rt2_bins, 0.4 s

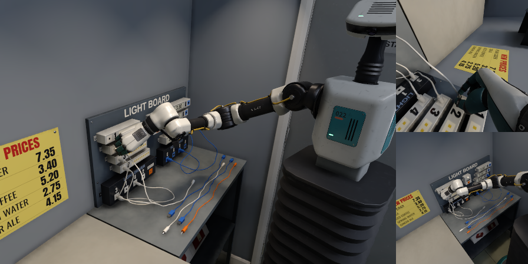R 476 -608 252, 16 -76 -63, 93 33 -16, 1, tips 15 35 124, 16 58 126, 7 43 74, -10 40 66, -21 39 59. Base. Camera 900 193 701, -66 -65 -38, -71 70 6

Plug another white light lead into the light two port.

0 128 126 129 128 128 128 255 129 145 122 130 116 122 128 128 125 128 128 125 128 128 126 128 128 128
